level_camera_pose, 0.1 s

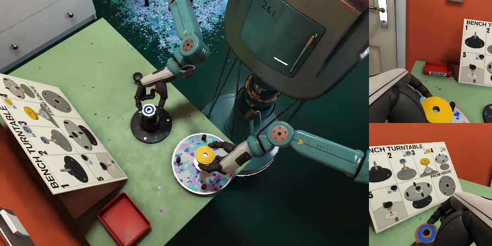R -75 788 401, -14 70 -70, -98 0 20, 22, tips 15 21 124, 15 72 125, 6 45 63. L 99 814 262, -66 67 34, 46 0 89, 34, tips 15 -13 124, 15 -79 125, 7 -45 63. Base. Camera 899, 4 91 41, 100 -4 0
R481697350486570430402500520022t500500500i500500500m500500500 L525703316434567534546500589034t500500500i500500500m500500500 B500500500

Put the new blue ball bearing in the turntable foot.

R481700350486570430402500520007t501517496i502483496 L525703316434567534546500589019t501481497i501518497
